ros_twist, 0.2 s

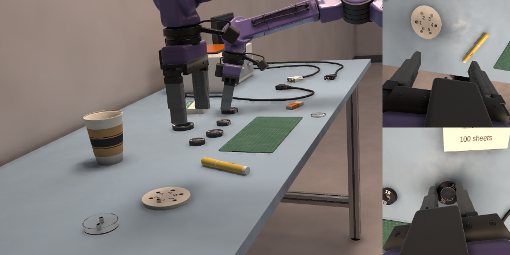R 693 -224 27, 23 8 -97, 34 -94 0, 37. L 538 332 155, 0 0 -100, 0 -100 0, 94. Camera 122 1191 380, 42 -87 -26, -91 -41 -10

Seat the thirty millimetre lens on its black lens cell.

right_twist: {linear: {x: -0.130, y: 0.018, z: 0.079}, angular: {x: 0.05, y: -0.14, z: 0.00}}
right_gripper: {position: 0.052}
left_twist: {linear: {x: 0.000, y: 0.000, z: 0.000}, angular: {x: 0.00, y: 0.00, z: 0.00}}
left_gripper: {position: 0.094}
